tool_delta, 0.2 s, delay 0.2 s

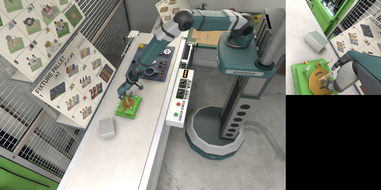R -228 972 723, 0 100 0, -98 0 -21, 22, tips 15 21 124, 15 72 126, 7 43 74. Base. Camera 1077, -10 79 60, 99 12 0

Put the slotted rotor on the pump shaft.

R495495466500500501500t500500500i500500500m500500500
